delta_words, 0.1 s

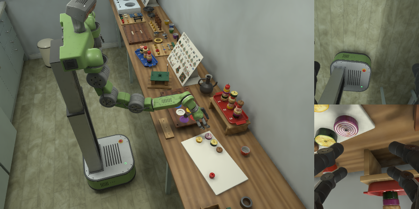R 318 1179 1001, 57 82 -4, 8 0 100, 56, tips 18 -36 147, 18 36 147, -18 36 147, -18 -36 147. L -576 1133 1950, 0 100 0, 93 0 37, 126, tips 18 74 147, 18 -74 147, -18 -74 147, -18 74 147. Base. Camera 2141, 0 71 70, 100 0 0

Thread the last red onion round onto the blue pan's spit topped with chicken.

R right 21 down 22 near 31 tipnear 1 cw 1 open 1t500501500i500500500m500500500r500500500 L right 0 tipaway 0 B500500500
